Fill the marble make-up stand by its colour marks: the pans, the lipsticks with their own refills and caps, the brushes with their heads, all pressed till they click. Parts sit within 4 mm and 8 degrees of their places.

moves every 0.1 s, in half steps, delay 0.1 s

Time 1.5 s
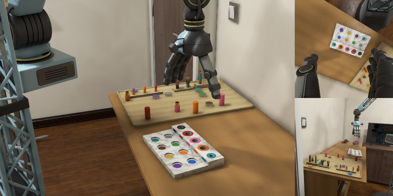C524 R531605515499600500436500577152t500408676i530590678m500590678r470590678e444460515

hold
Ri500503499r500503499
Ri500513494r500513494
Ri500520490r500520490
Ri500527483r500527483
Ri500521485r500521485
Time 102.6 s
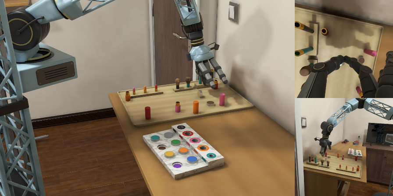C524 R563652639522597490533482407000t500489676i530621660m500507678r470621660e507514564

R500504500i500492506r500496503
R500510500i500493505
R500514500t500502498r500497502
R500514500
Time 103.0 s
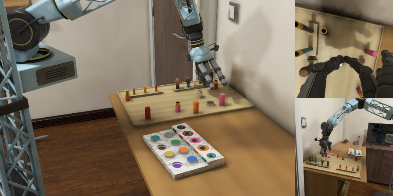C524 R563653639523597490533482407000t500488676i530612667m500508678r470615665e507515564

R500514500
R500514500r500497502
R500516500
R499514502
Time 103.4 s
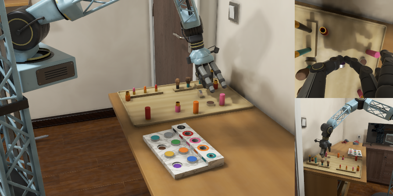C524 R563656639523597490533482407000t500488675i530611668m500507678r470611667e508517565

R499514502
R499514502
R500514500
R500512500
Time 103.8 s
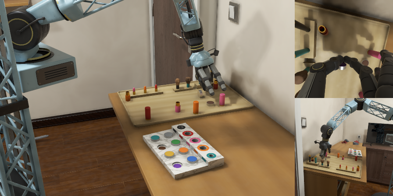C524 R563659640522597490532482407000t500488675i530611668m500507678r470611668e509519566

R494508498
R488504497
R483502496t500502499
R483500496
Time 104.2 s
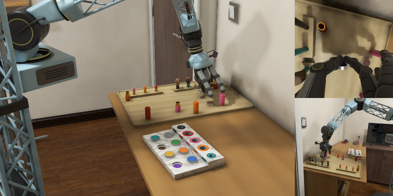C524 R561660639523597490533482407000t500488675i530611668m500507678r470611668e509519566

R482500495
R483498493
R483498493
R483500496t500512495i500501499m500483491r500501499
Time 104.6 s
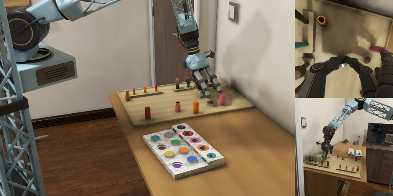C524 R558660638523597490532482407000t500487675i530611668m500507678r470611668e508517565

R483500496t500524487i500499501m500465477r500499500
R483498496t500533480i500494504m500454464r500495503
R488486497i500492505m500454465r500492505
R494470498i500493504r500492505
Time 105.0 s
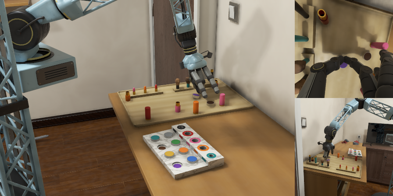C524 R554660637523597490533482407000t500490674i530608670m500506677r470608669e508515565

R500458500i500494503r500492505
R500458500t500531481i500494503m500453465r500493503
R500472500t500529482i500493504m500455467r500494503
R500486500t500524486i500491504m500462474r500491504
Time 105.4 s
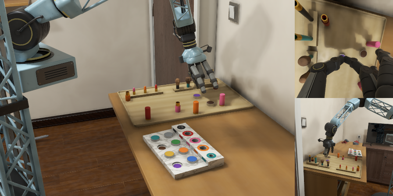C524 R554652637523597490532482407000t500490674i530600674m500506677r470598675e506510563

Rt500519490i500491504m500469481r500491504
Rt500513493i500491504m500477487r500491504
Rt500508495i500492503m500483491r500492503
R500502500502502501500t500502496i500502499m500492494r500502499
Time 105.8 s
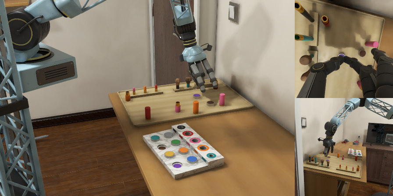C524 R554652637523597490533482407000t500489674i530589679m500506677r470588679e505509563

R498502499502506504500t500487500i500517492m500511500r500521490
R497502498504512508500t500475501i500531483m500528502r500536479
R497504498505516511500t500474502i500523487m500530503
R496510495508522513500t500482501i500516489m500520502r500518486
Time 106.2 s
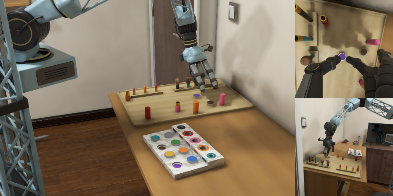C524 R553652637519598490528485405026t500474675i530610669m500523678r470613667e506510562

R494514494510528517500t500493500i500511491
R493518493512530518500m500501500
R493520496512528518500t500501501m500499500
R495522497508520513500i500502498
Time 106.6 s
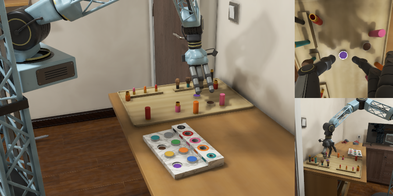C524 R552655636506600495510494401050t500463675i530623658m500535679r470624657e508516557

R497522498507514507500t500502501m500498500
R497518501505508503500
R497512498
hold
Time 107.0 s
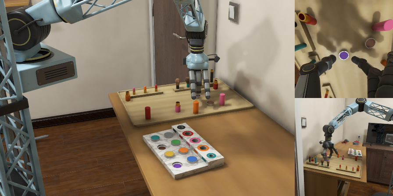C524 R551659636501600499501499400046t500464676i530624657m500534679r470624657e510521553

Rt500501500
Rm500499500
Rt500501500
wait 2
R502504501499500502500
R504510501
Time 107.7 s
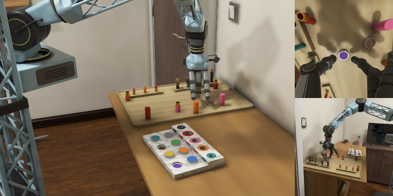C524 R551659635501600499501499400044t500465676i530624657m500533679r470624657e510521553

R504520501
R501524498t500502500m500497500
R498522499t500505500m500494500
R500516500t500505500m500494500
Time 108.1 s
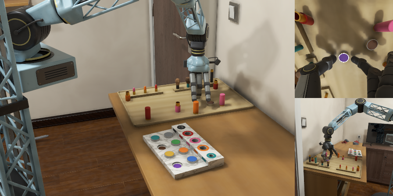C524 R552663636500600499501499400043t500466676i530624657m500532679r470624657e511524554

Rt500505500m500494500
Rt500505500m500495499
Rt500505500
Rt500502500m500496499
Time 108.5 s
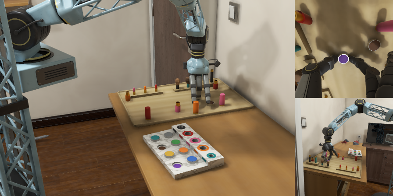C524 R552664636500600499501499400032t500470676i530624657m500525679r470624657e511525554

Rt500505498i500496503m500491497r500497503
Rt500509497i500493506m500486495r500494505
R498502499t500510497i500492506m500485495r500492506
R498494499t500510497i500492506r500492506
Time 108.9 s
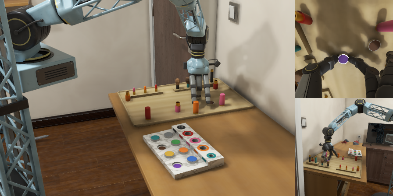C524 R552664636500600499501499400029t500471676i530621660m500523677r470622659e511525554

R498482499i500492506r500492506
R501462498i500492505m500487496r500492505
R499444494i500492505r500492505
R492436468i500492505r500492505
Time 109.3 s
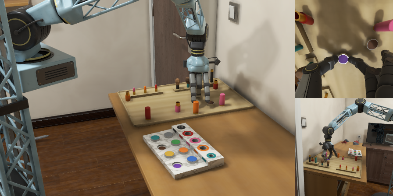C524 R552661635500600499501499400028t500471676i530611667m500523677r470612667e510522554

R484436438500502500500i500492505r500493504
R478450411499504502500i500492505r500493504
R475462398499504502500i500492504r500493504
R472474394499504502500
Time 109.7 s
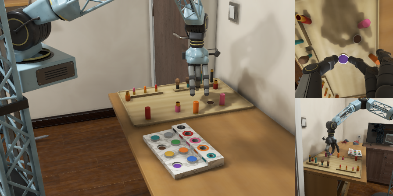C524 R549649625500600499500499400028t500471676i530601673m500523677r470603672e505511544

R472478392500506500500i500496502r500494503
R473482390
R471486389499504502500
R471490389501506503500
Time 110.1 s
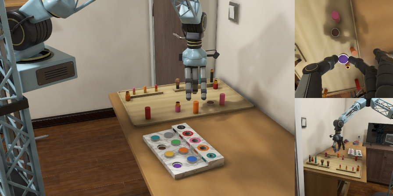C524 R544644603501600499496499400028t500471676i530596676m500523677r470596675e496502528

R471492389
R471494389499504502500
R473494390499504502500
R473496390499506502500
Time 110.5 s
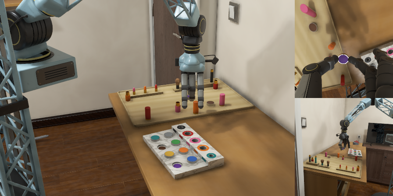C524 R538642580500600499493499400028t500471676i530595676m500523677r470595676e486496513

R471500389500506500500
R471502389500506500500
R471502389499504502500
R473504390499504502500
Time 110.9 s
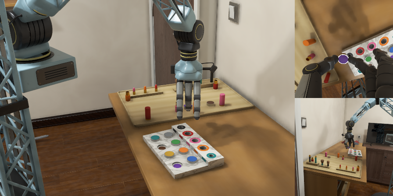C524 R532642557500600499489499401028t500471676i530595676m500523677r470595676e474492500

R473506390497506501500
R471510389
R471512389500504500500e443504442
R471514389500506500500e444510440
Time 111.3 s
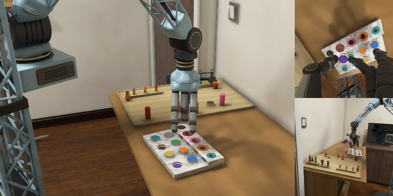C524 R527643535500600498486498401028t500471676i530595676m500523677r470595676e463490489

R473516390e448510448
R472522394499504502500
R473530400499504502500
R477536409500506500500e474514470
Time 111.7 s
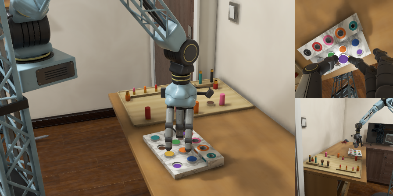C524 R521647513499600499483499401028t500471676i530595676m500523677r470595676e452493477

R482536427498504499500e494504491
R487532455e506504502
R494528477e510508500
R498520489e508510498
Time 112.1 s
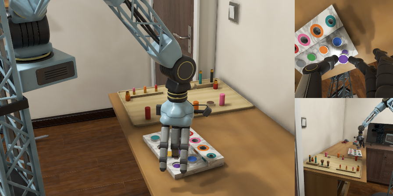C524 R517654497499600499480499402028t500471676i530595676m500523677r470595676e450495473

R499510497e507504500
Re503500502
hold
hold
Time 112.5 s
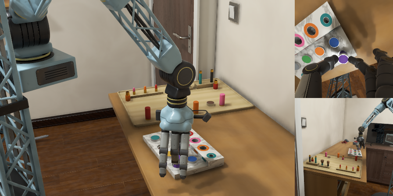C524 R517657496499600498480498402028t500471676i530595676m500523677r470595676e451497473

hold
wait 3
R503512499506500499500
R504522501509500497500
R503524499508500498500
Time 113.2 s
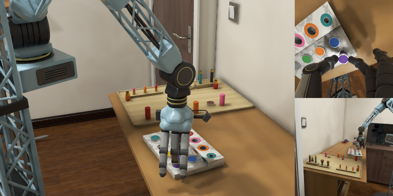C524 R517657496500600499480499402028t500471676i530595676m500523677r470595676e451497472

R500514500t500508498m500491498
R499508502t500503499m500497499
R500504500t500499500m500500499
Rm500500499
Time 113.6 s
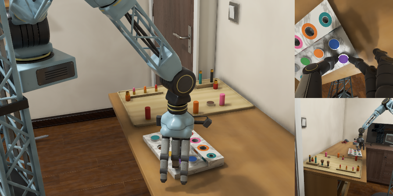C524 R518661496500600503480503402029t500472676i530595676m500524678r470595676e450502469

Rt500499500
Rt500499500m500501500
Rt500497500m500503500
Rt500495500m500505501
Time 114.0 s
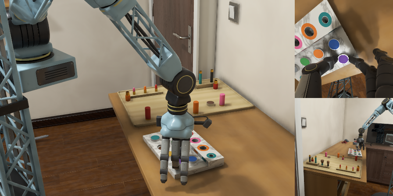C524 R518661496500600503480503402032t500470676i530595676m500525677r470595676e450502469

Rt500497500
Rt500499500
Rt500501500m500503500
hold
R499490497
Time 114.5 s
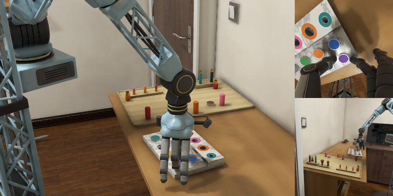C524 R518661496500600503480503402039t500466676i530595676m500528677r470595676e450502469

R497480493497500501500
R496474481490500500500i500510495r500510495
R493480471484500502500i500517491r500516491
R494492469483500503500i500521487m500501501r500517490
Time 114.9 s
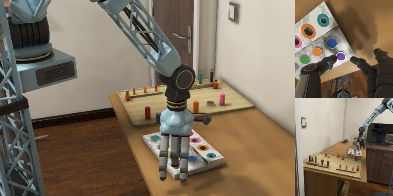C524 R517658493500600498481499402040t500467676i530600674m500530677r470600674e450498471

R493504474488500504500i500518487r500515490
R497516486493500503500i500512490r500511492
R497524493i500508493r500509494
R498528499r500506495
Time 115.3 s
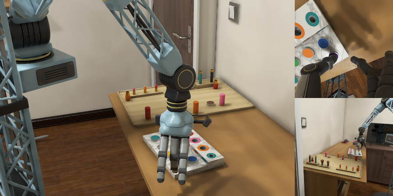C524 R516658489498600492481492402040t500468675i530621660m500531678r470618662e452496474

R499536497t500499501r500504496
R498534496t500497502
R497532493494502501500r500503497
Rt500494504r500503498
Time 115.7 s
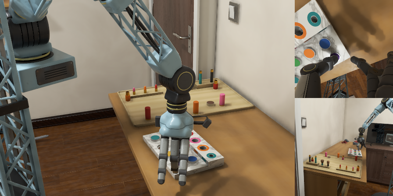C524 R517659490499600494481494402037t500471673i530624657m500531678r470619662e452498473

Rt500493504
R497528493r500505496
R497520493t500492505
R497510493t500491505r500502498
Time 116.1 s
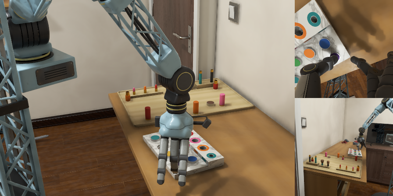C524 R516659490499600495480495402037t500470674i530624657m500531678r470623659e451498472

R498488496t500491505r500502498
R501464506t500491504m500501500
R514448536494498501500t500495501
R526446568497496501500t500502498
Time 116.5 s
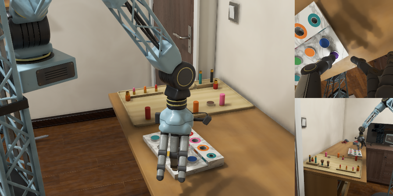C524 R517655490499600492480492402047t500461679i530624657m500531678r470622659e451495474

R537462592500494500500t500505497
R542472603502492501500
R541482607502492501500
R543486608503494499500
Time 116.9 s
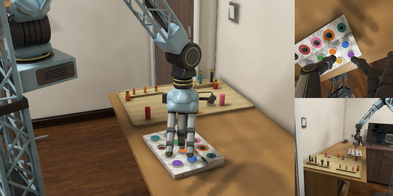C524 R524647508499600492485492402043t500465676i530624657m500532678r470622659e456489483

R543490608503494499500
R541492607503494499500
R540494609503492499500
R540498609503492499500
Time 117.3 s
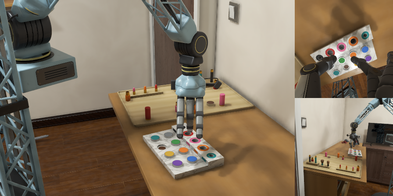C524 R532645530499600493489493401043t500466676i530624657m500532678r470622659e466490492

R540498609503494499500
R543500608503494499500
R543500608503494499500
R541504607503492499500
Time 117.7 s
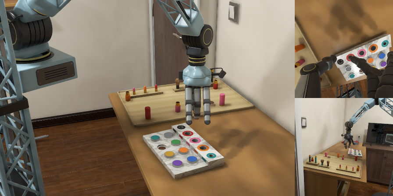C524 R540645553500600495493495400043t500466676i530624657m500532678r470622659e477493502

R541504607503492499500
R541506607503492499500
R541508607503494499500
R540510609503494499500
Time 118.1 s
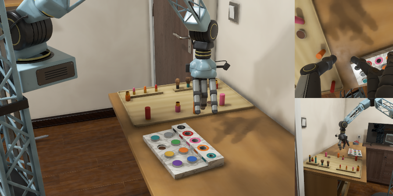C524 R549646575500600496499496400043t500466676i530624657m500532678r470622659e488499513

R541512607503494499500
R541516607503494499500
R540520605502494497500
R538526601502494497500
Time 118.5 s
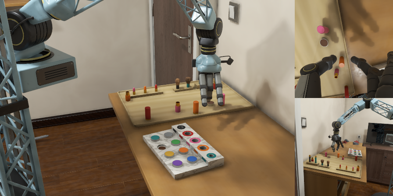C524 R557649597499600498503498400043t500466676i530624657m500532678r470622659e498507526

R533532587501494498500
R528536570503494499500
R517536543
R507532519
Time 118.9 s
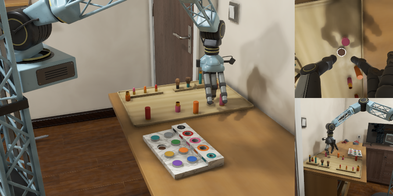C524 R563655614499600499507499400043t500466676i530624657m500532678r470622659e507517539

R501522503
R498512499
hold
R500500500
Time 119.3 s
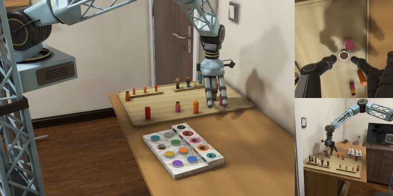C524 R564659615500600499507499400043t500466676i530624657m500532678r470622659e508521541

hold
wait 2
R500504500
R501510498498500499500
R501520498
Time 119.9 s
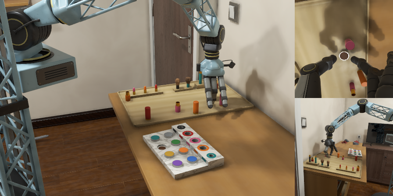C524 R564660615500600499507499400043t500466676i530624657m500532678r470622659e508521541

R500524500t500502500m500498500
R500524500t500505500m500494500
R500516500
R500508500t500505500m500494500
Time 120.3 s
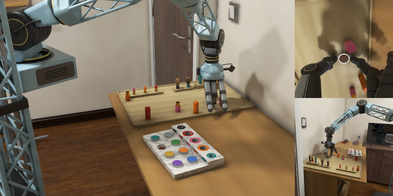C524 R564664615501600498507498400037t500468676i530624657m500528678r470622659e510524542

Rt500505500m500495500
Rt500505500
Rt500502500m500496499
Rt500505499i500497503m500491497r500500499
Rt500508497i500493506m500485495r500496503
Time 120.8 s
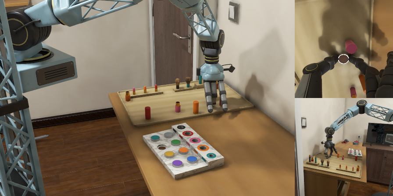C524 R564664615501600499507499400031t500471676i530624657m500525679r470622659e510524542

R499502497t500510497m500485495r500493506
R499496497t500511497i500492506m500485495r500493505
R499484497t500511497i500492506r500495503
R498462499i500492506r500496503
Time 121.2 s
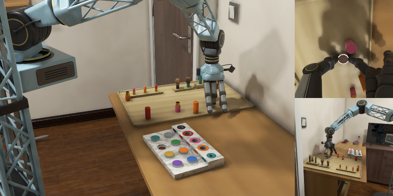C524 R564664615501600499507499400028t500472676i530617663m500523678r470613667e510524542

R496444495i500492505r500493504
R484436474500502500500i500492505r500493504
R469436450499506502500i500492505r500496502
R452448424499508502500i500492504r500495502
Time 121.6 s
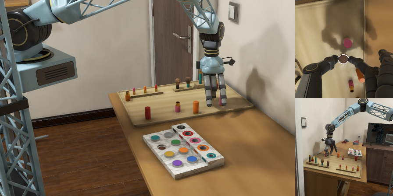C524 R563655613501600498507498400028t500472676i530607670m500523678r470605672e506517539

R444460414500510500500i500495503r500495503
R441474409502510501500i500497502r500494503
R440478406501510503500i500497501r500495502
R438486405501510503500i500499500r500497501
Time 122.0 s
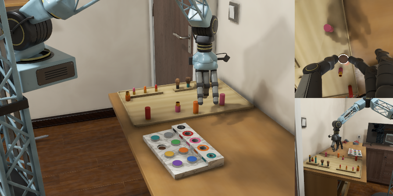C524 R552646596501600498500498400028t500472676i530600675m500523678r470600674e497504526

R438490405499512502500i500499500r500497501
R438492405499512502500i500497501
R440494404499510502500
R438498403499510502500
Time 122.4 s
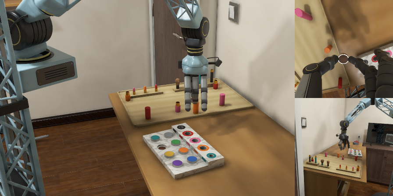C524 R540644577501600498492498400028t500472676i530597675m500523678r470595676e485494514

R438502403500510500500
R438506405500512500500
R438508405499512502500
R438510405499510502500
